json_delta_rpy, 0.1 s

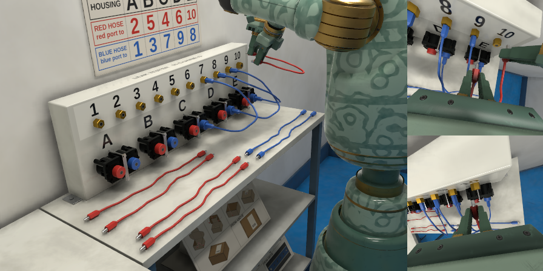R 535 -212 255, 22 25 -94, 0 -97 -26, 15. L 470 -147 244, 50 -15 -85, 0 -98 18, 15. Base. Camera -207 1048 554, 57 -72 -40, -80 -60 -6

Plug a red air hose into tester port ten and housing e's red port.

{"right": {"grip": 0.00}, "left": {"position": {"x": 0.5, "y": -0.4, "z": -1.6}, "grip": 0.00}}
